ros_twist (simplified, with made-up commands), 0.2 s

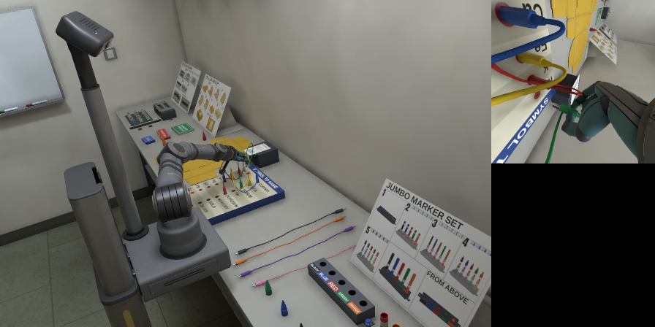R 514 518 108, 79 -14 -59, 17 99 0, 2, tips 14 28 90, 16 47 91, 5 38 52. Base. Camera -111 -1135 981, 31 84 -45, 90 -41 -14

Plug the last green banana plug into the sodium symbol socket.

twist: {linear: {x: 0.001, y: 0.002, z: -0.052}, angular: {x: 0.00, y: 0.00, z: 0.00}}
gripper: {position: 0.001}
thumb: {thumb_x: 0.000, thumb_y: 0.000, thumb_z: 0.000}
index: {index_x: 0.000, index_y: -0.007, index_z: -0.004}
middle: {middle_x: 0.000, middle_y: 0.000, middle_z: 0.000}
cmd_vel: {linear: {x: 0.000, y: 0.000}, angular: {z: 0.00}}
